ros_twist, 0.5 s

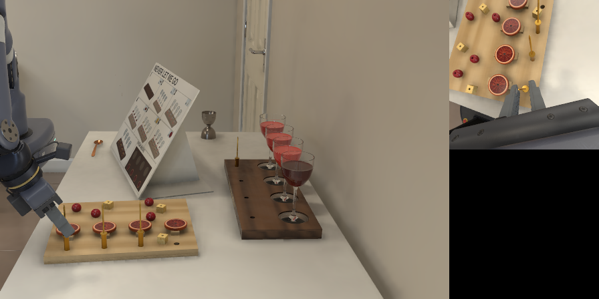R 289 -379 884, 43 25 -87, 51 -86 0, 20. Base. Camera 500 -1331 1348, 9 95 -31, 100 -8 3

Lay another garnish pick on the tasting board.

twist: {linear: {x: 0.000, y: -0.001, z: -0.001}, angular: {x: 0.00, y: 0.00, z: 0.00}}
gripper: {position: 0.000}
cmd_vel: {linear: {x: 0.000, y: 0.000}, angular: {z: 0.000}}
